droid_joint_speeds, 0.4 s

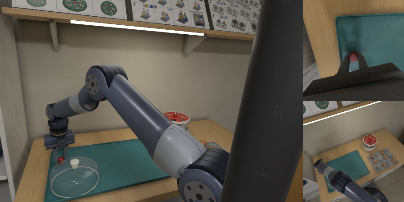R joints -13 70 45 -1 61 16, 686 135 30, 7 -1 -100, -5 -100 0, 26. Torso joints 572. Base. Camera -106 333 540, 72 -63 -29, -65 -76 7

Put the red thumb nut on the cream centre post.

[0.00, -0.11, 0.01, 0.00, 0.11, 0.00, 1.00, 0.000, 0.000, 0.000, 0.000]
